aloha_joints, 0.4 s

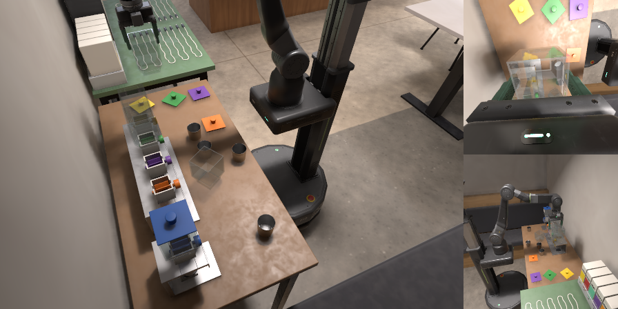R joints 9 31 62 0 89 82, 575 -151 402, -2 0 -100, -100 2 2, 88. Torso joints 475. Base. Camera 652 853 912, -24 -61 -76, -92 39 -1
[0.160, 0.538, 1.073, -0.007, 1.550, 1.433, 0.80, 0.475, 0.000, 0.000, 0.000]

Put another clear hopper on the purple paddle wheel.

[0.036, 0.531, 0.907, 0.004, 1.723, 1.548, 0.70, 0.475, 0.000, 0.000, 0.000]
